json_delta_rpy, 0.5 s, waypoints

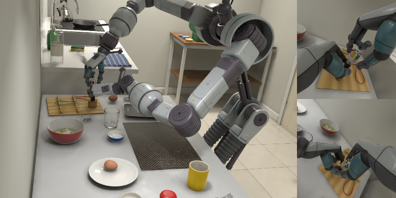R 730 -185 158, -1 0 -100, 84 54 0, 29, tips 22 24 153, 22 92 155, 9 54 93. L 731 -178 93, 29 -77 -57, -94 -35 0, 8, tips 23 -37 153, 24 -74 155, 9 -56 78. Base. Camera 853 1610 808, -23 -90 -37, -97 20 11

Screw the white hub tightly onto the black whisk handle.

{"right": {"position": {"x": 2.4, "y": -1.1, "z": 1.1}, "rotation": {"roll": 0.2, "pitch": -0.1, "yaw": 16.0}, "grip": 0.24, "thumb": {"thumb_x": 0.0, "thumb_y": -0.4, "thumb_z": 0.0}, "index": {"index_x": -0.2, "index_y": -0.3, "index_z": -0.1}, "middle": {"middle_x": 0.0, "middle_y": 0.3, "middle_z": -0.3}}, "left": {"position": {"x": 0.1, "y": 0.1, "z": 0.5}, "grip": 0.00, "thumb": {"thumb_x": 2.6, "thumb_y": -16.4, "thumb_z": -4.4}, "index": {"index_x": 1.9, "index_y": 16.2, "index_z": -5.7}, "middle": {"middle_x": 0.0, "middle_y": 0.0, "middle_z": -0.6}}, "base": {"forward": 0.1, "left": -0.2, "turn_left": 0.0}}
